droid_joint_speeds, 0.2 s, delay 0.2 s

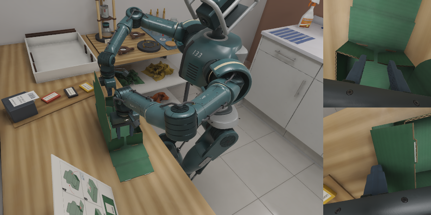R joints 103 25 -117 92 102 -68 49, 482 -105 904, 0 0 -100, -21 98 0, 0. L joints 99 43 -112 110 90 -72 -12, 426 170 901, 2 -1 -100, 98 20 2, 44. Torso joints 389. Base. Camera 453 849 1614, -19 -75 -64, -98 19 7

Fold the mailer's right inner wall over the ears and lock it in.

[0.04, -0.07, 0.08, -0.06, 0.17, -0.18, -0.02, 0.64, 0.03, 0.02, 0.02, 0.02, 0.05, -0.04, -0.02, 0.56, 0.001, 0.000, 0.000, 0.00]
